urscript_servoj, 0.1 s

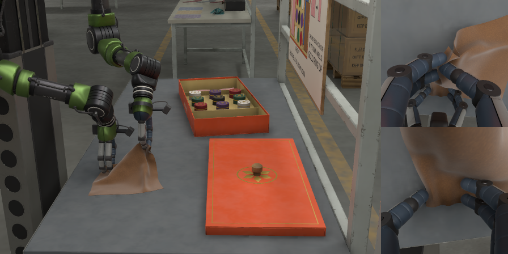R joints -21 -27 100 39 -72 86, 239 -96 819, 1 -5 -100, 22 -97 5, 41, tips 0 -30 146, 12 28 147, -12 29 147. L joints -41 -6 96 26 -59 137, 352 -74 891, -1 1 -100, 22 -98 -1, 0, tips 0 2 144, 12 -6 147, -12 -12 143. Torso joints 789. Base. Camera 958 -1426 1480, -30 89 -34, 95 31 -2
servoj([-0.3717, -0.4643, 1.7472, 0.6813, -1.2522, 1.5070]) # right
rq_move(172) # right
set_thumb([0.000, -0.030, 0.146]) # right
set_index([0.012, 0.028, 0.147]) # right
set_middle([-0.012, 0.029, 0.147]) # right
servoj([-0.7240, -0.0989, 1.6673, 0.4516, -1.0286, 2.3923]) # left
rq_move(255) # left
set_thumb([0.000, 0.002, 0.144]) # left
set_index([0.012, -0.006, 0.147]) # left
set_middle([-0.012, -0.012, 0.143]) # left
set_torso([0.789])
set_base([0.000, 0.000, 0.0000])

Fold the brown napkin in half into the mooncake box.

servoj([-0.3858, -0.4626, 1.7474, 0.6715, -1.2451, 1.5228]) # right
set_index([0.012, 0.029, 0.147]) # right
servoj([-0.7240, -0.0974, 1.6618, 0.4522, -1.0251, 2.3903]) # left
set_thumb([0.000, -0.020, 0.130]) # left
set_index([0.012, 0.017, 0.135]) # left
set_middle([-0.012, -0.004, 0.140]) # left
